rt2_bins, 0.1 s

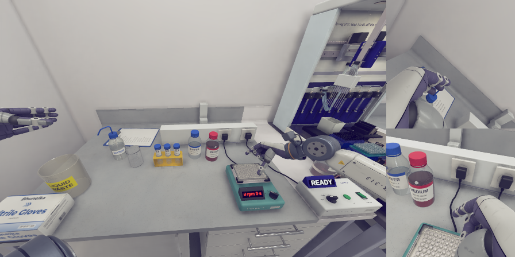R 600 -36 129, -25 49 -84, 89 46 0, 68, tips 15 -9 124, 15 103 124, 6 44 74, -10 41 66, -22 39 60. L 273 549 369, 87 -43 -24, -43 -90 7, 96, tips 15 12 123, 21 -106 124, 4 -106 125, -13 -107 122, -28 -104 102. Base. Camera 133 36 527, 79 35 -51, 40 -92 0

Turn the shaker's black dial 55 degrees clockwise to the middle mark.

0 126 126 133 130 129 121 128 128 128 128 128 128 128 128 128 128 128 128 128 128 128 128 128 128 128 128 128 128 0 128 128 128 128 128 128 128 128 128 128 128 128 128 128 128 128 128 128
